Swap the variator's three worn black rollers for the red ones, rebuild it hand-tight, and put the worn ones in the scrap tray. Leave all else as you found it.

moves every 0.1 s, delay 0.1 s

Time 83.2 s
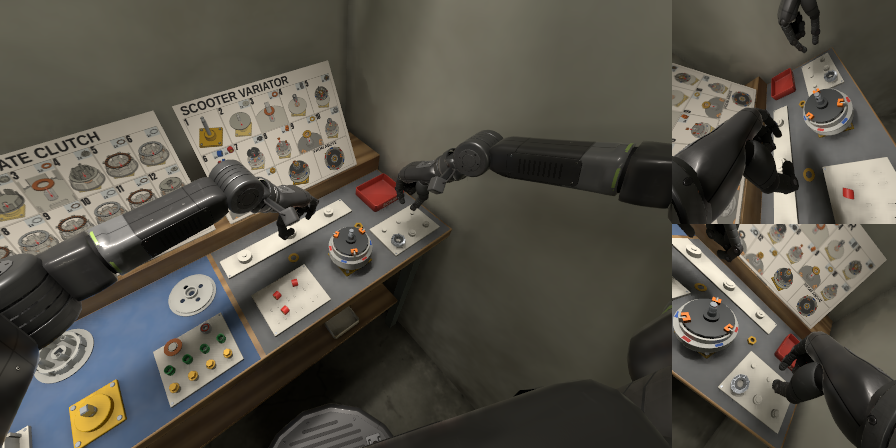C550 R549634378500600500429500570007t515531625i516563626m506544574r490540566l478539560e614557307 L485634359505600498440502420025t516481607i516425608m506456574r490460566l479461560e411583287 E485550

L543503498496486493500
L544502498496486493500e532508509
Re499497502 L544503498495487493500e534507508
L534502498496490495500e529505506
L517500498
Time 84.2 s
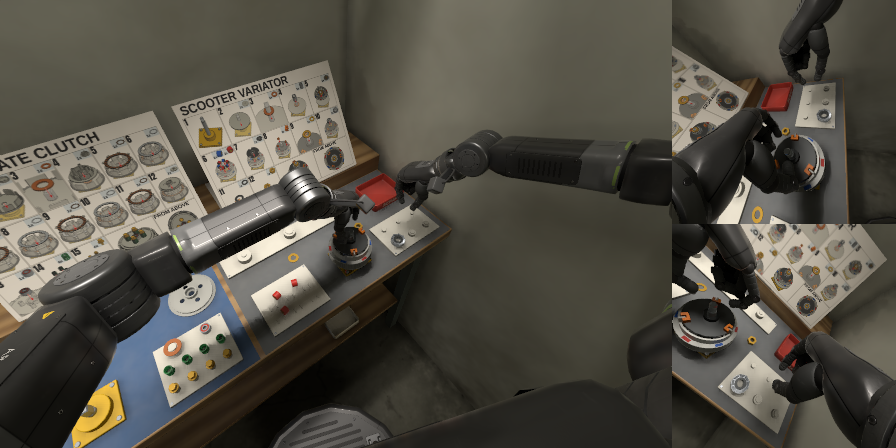C550 R548634378500600500429500570007t515531625i516563626m506544574r490540566l478539560e613556307 L513636359521597492465500406025t516481607i516425608m506456574r490460566l479461560e431588292 E485550

L500521499500499500500t500498500i500502500l500501500
L499518499t500497499i500503499m500500499r500500499l500500499
L499514499t501500500i500499500m499500500r500501500l501500500
L499510499t500499499i500503499m500500499r500500499
L500507499t500501500i500499500m500500501r500500501
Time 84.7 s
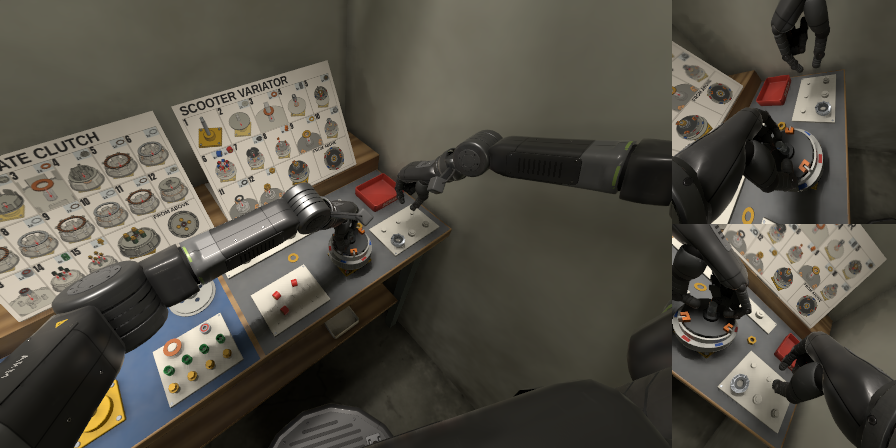C550 R548634378500600500429500570007t515531625i516563626m506544574r490540566l478539560e613556307 L513645359521597492466499406020t516478606i517429607m506456574r490460566l479461559e432592290 E485550

L499507498
hold
hold
hold
Lt501496500i501504500
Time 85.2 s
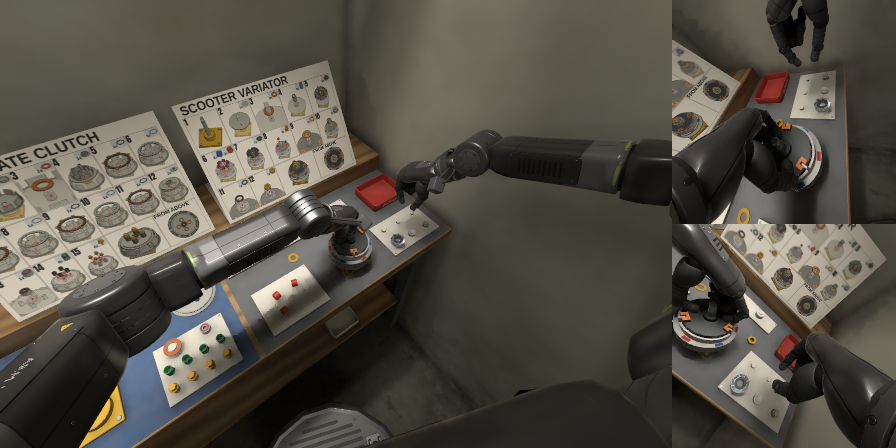C550 R548634378500600500429500570007t515531625i516563626m506544574r490540566l478539560e613556307 L513648359521597492466500406021t516478606i517428607m506456575r490460566l479461559e433594289 E485550

hold
Lt501496500i501504500
Lt500497500i500504500
Li500504501
Lt500498500i500504500
Lt501498500i500499500
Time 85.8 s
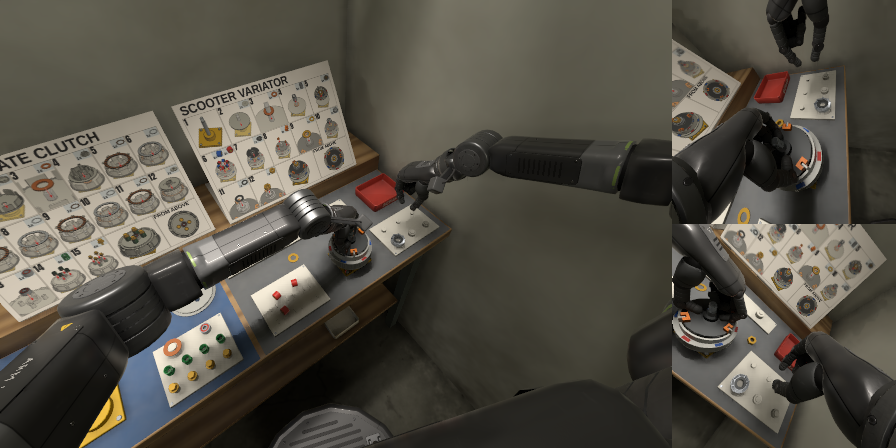C550 R548634378500600500429500570007t515531625i516563626m506544574r490540566l478539560e613556307 L513648359521597492466500406013t517473606i518434608m506456575r490460566l479461559e433594289 E485550

Lt500500501i500501500
Lt500498499i500504498m500500499r500500499
Lt500495498i501509497m500500497r500500497l500500498
Lt501491496i502511495l500500497
Lm500500497r500500497
Lt501490497i502511496m500500497r500500497l501500497
Lm500500497r500500497
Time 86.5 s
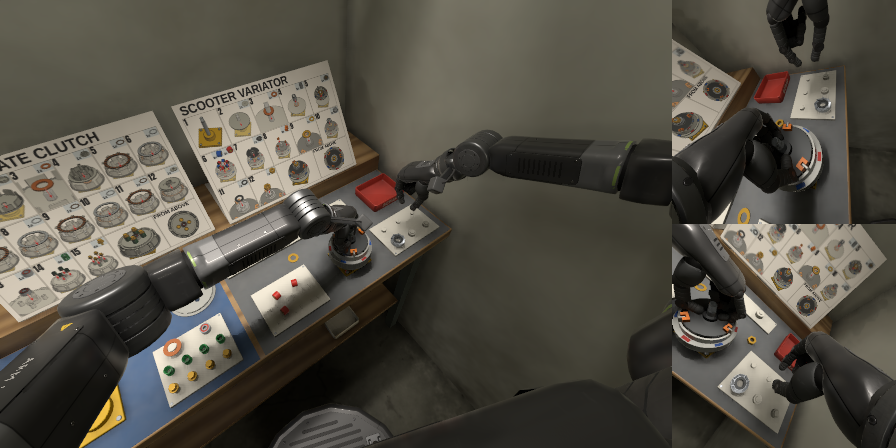C550 R548634378500600500429500570007t515531625i516563626m506544574r490540566l478539560e613556307 L513648359521597492466499406011t517472606i518435607m506456572r490460563l479461557e433593289 E485550

Lm500500497r500500497l501499498
Lm500500497r500500497l500500498
hold
Lm500500497r500499497l500500498
hold
Lm500500497
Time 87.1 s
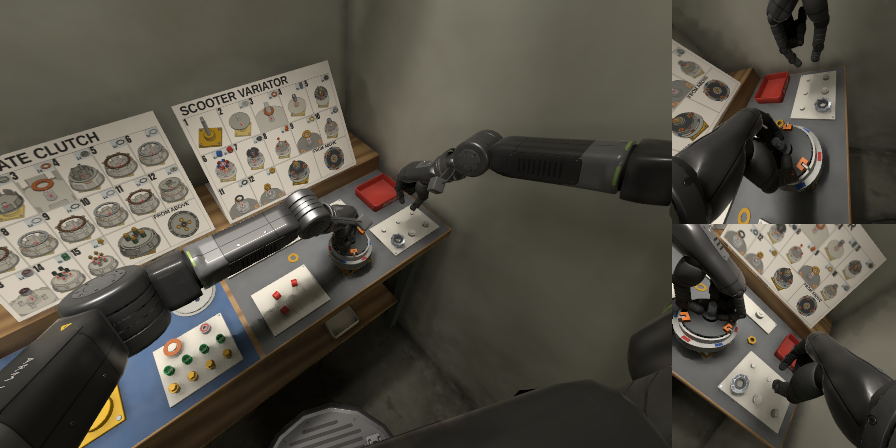C550 R548634378500600500429500570007t515531625i516563626m506544574r490540566l478539560e613556307 L513648359521597492466500406011t517472607i518436608m506456566r490460558l479460553e433593289 E485550

Lm500499498r500499499l500499499
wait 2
Lm500499499r499499499l500499499
L500499499
L500497499
L499494499
L499493499
L499492499
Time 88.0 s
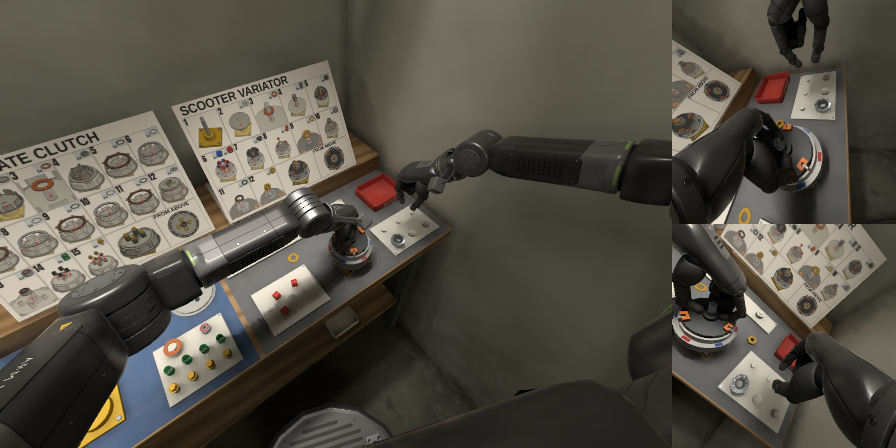C550 R548634378500600500429500570007t515531625i516563626m506544574r490540566l478539560e613556307 L513647359521597492466499406012t517472607i518436608m506454562r490458556l478458551e433593289 E485550

L499493499
L500491499
L500490499
L499487499
L499484498
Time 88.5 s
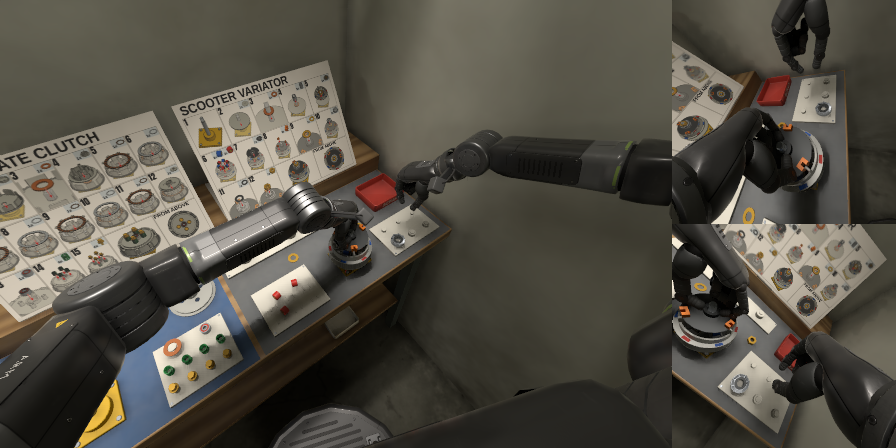C550 R548634378500600500429500570007t515531625i516563626m506544574r490540566l478539560e613556307 L513644359521597492466500406012t517472607i518436608m506454562r490458556l478458551e432592290 E485550

L499482499
L500482499e498491504
L499483499e498490504
L499483498e498491504
L500486499
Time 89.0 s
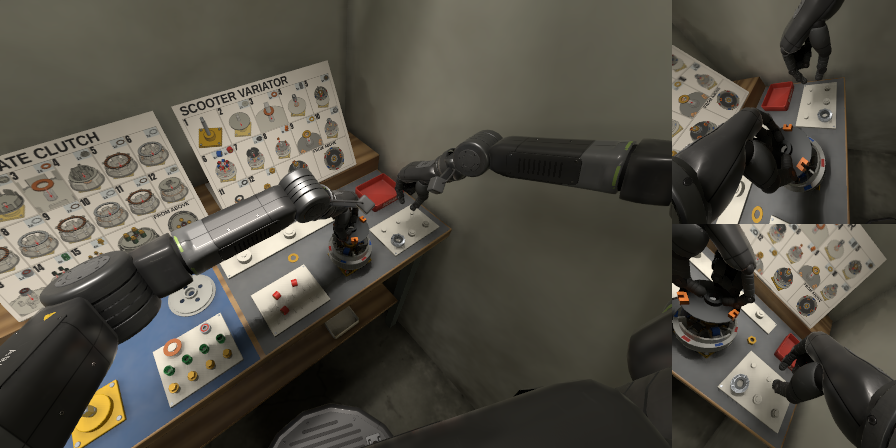C550 R548634378500600500429500570007t515531625i516563626m506544574r490540566l478539560e613556307 L513636359521597492466500406012t517472607i518436608m506454562r490458556l478458551e431589291 E485550

hold
hold
L499498498
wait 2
L492493496t500490495r500499500
L483488492
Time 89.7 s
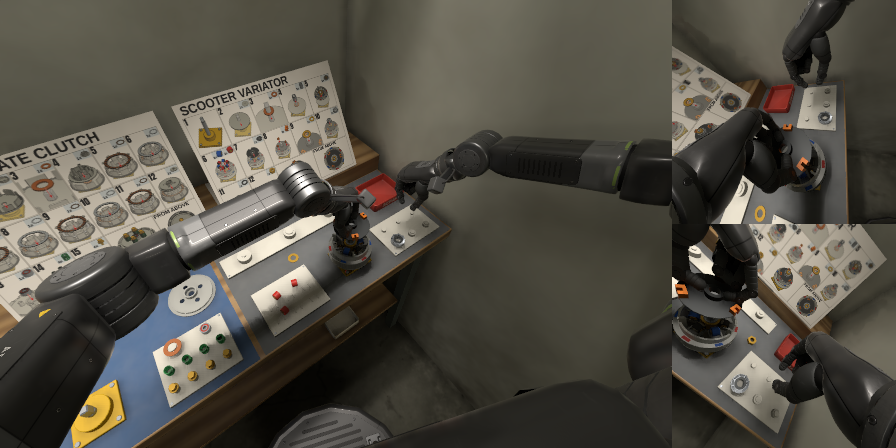C550 R548634378500600500429500570007t515531625i516563626m506544574r490540566l478539560e613556307 L513633359521597492466500406012t517472607i518436608m506454562r490458556l478458551e430587292 E485550

L469488487
L460494483
L453497481e457500481
R498498498500498500500 L453498480e458498479
R492498495500486500500 L454498480e460497477
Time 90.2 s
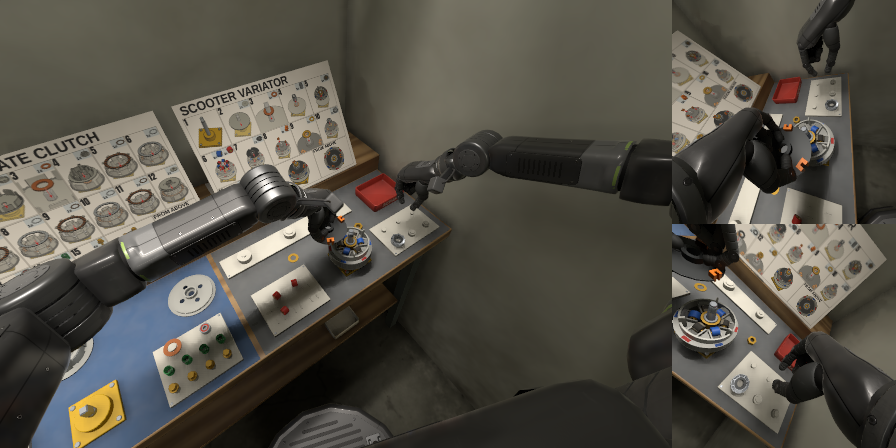C550 R548634378500600500429500570007t515531625i516563626m506544574r490540566l478539560e613556307 L497630353521597492466500406011t517472607i518436608m506454562r490457556l478458551e414587286 E485550

R485498492500473501500e494516504 L456498481e464497476
R479497489500465502500 L456498481e464495474
R478497488500462502500 L454498481e465494471
R476496488501461502500 L453498480e466492469
R476496488501460502500 L452497480e467491467
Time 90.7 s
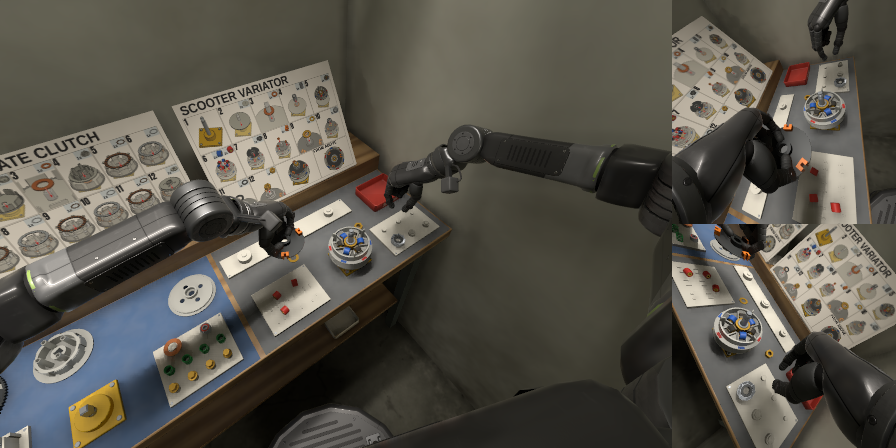C550 R541634374498600499405499532007t515531625i516563626m506544574r490540566l478539560e609562310 L474630343521598492466500406011t517472607i518436608m506454562r490457556l478458551e395585273 E485550

R477497488502460502500 L452498480e469490466
R478497488502461502500 L453498480e472489465
R478496488502461502500 L453498480e474487464
R478497488501461501500 L453497480
R477497489502461501500 L452497480
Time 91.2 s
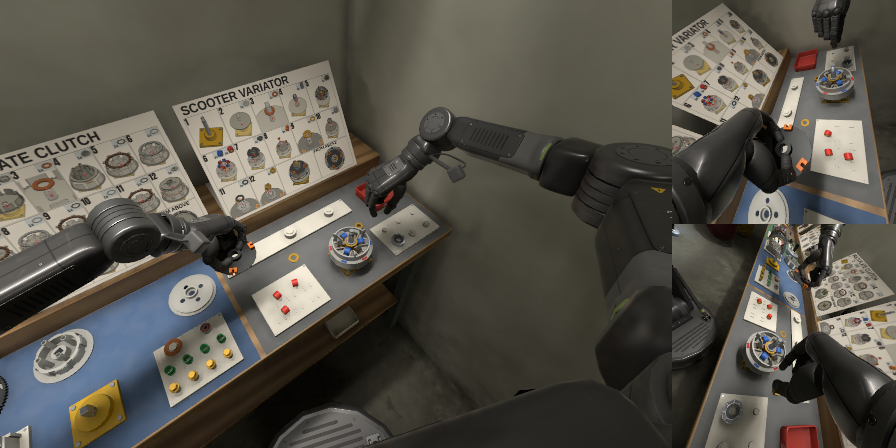C550 R530632369495600500407495464007t515531625i516563626m506544574r490540566l478539560e595567320 L450629334521597492466500406011t517472607i518436608m506454562r490457556l478458551e380580255 E485550

R477497489502461501500 L453498480
R478496488502461502500 L453498480
R478496488502462502500e456495512 L454498480
R478497488503461502500e455493511 L453497480
R479497489504461502500e457493509 L453497480
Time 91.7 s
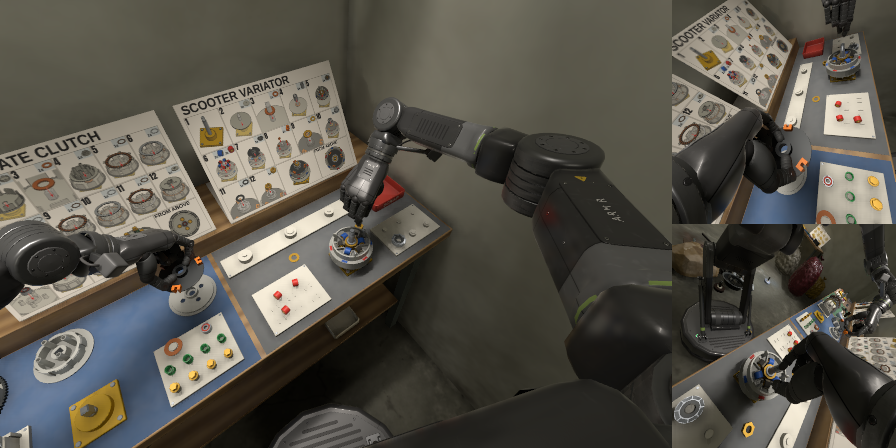C550 R518631363492600498451495413007t515531625i516563626m506544574r490540566l478539560e574568327 L426628324521597492466500406011t517472607i518436608m506454562r490457556l478458551e371572236 E485550

R480499489503462502500e461496504 L454498480
R480501489503463502500e463497502 L456498481
R486509491503473501500 L470498487
R493517495502486500500 L487498494
R499515498500495500500
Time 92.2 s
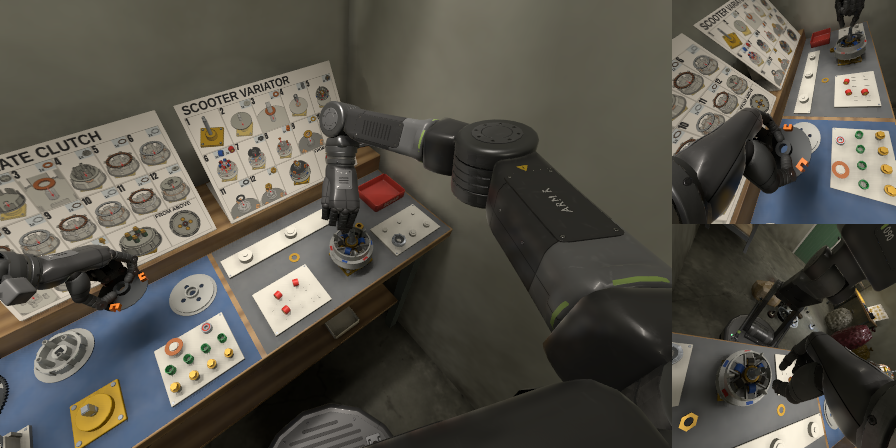C550 R508632359490599498513500401007t515531625i516563626m506544574r490540566l478539560e557566330 L404628315521597493466500406011t517472607i518436608m506454562r490457556l478458551e369566222 E485550

R502506500500499500500
hold
R501499499
hold
hold
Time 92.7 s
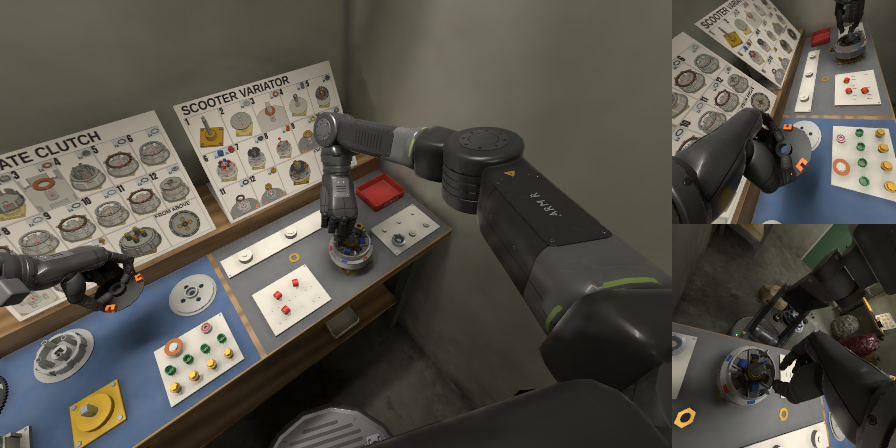C550 R507636358490599498517500401007t515531625i516563626m506544574r490540566l478539560e554568329 L404628315521597492466500406011t517472607i518436608m506454562r490457556l478458551e368566222 E485550

hold
R502500500 L503499499
hold
R502499499
hold
